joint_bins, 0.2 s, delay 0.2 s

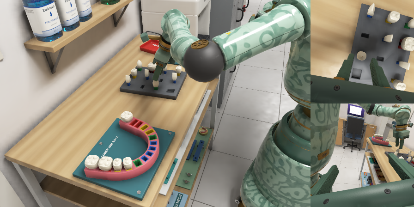R joints 10 46 -24 124 -79 72 -122, 305 -84 136, -18 98 -10, 89 20 41, 110. L joints 72 65 -72 114 -152 96 41, 513 350 86, 33 12 -94, 36 -93 0, 36. Torso joints 267. Camera -36 970 589, 54 -58 -61, -77 -64 -7

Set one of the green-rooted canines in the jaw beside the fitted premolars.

128 128 128 128 128 128 128 255 123 127 127 125 126 122 131 84 128
